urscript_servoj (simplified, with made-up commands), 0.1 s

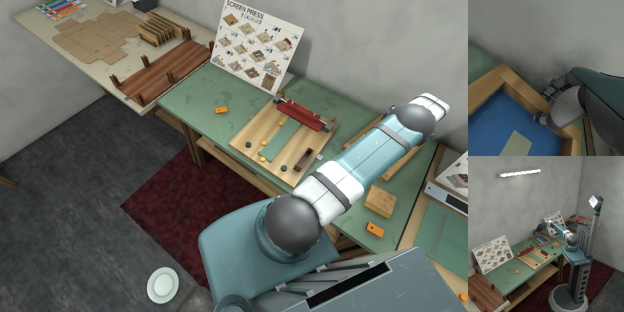R joints 74 73 50 19 -2, 283 -733 2, -2 -1 -100, 30 -96 0, 18, tips 15 30 124, 24 62 125, 6 62 125. Torso joints 695. Base. Camera 3 149 766, 47 -18 -87, -35 -94 0
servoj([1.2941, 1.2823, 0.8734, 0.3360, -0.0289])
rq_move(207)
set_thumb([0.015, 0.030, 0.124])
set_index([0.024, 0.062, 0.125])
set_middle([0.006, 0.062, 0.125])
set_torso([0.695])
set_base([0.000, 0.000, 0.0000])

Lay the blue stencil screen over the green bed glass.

servoj([1.2937, 1.2707, 0.8813, 0.3399, -0.0285])
rq_move(247)
set_thumb([0.018, 0.059, 0.112])
set_index([0.021, 0.046, 0.119])
set_middle([0.005, 0.048, 0.119])
set_base([0.000, 0.000, -0.0001])
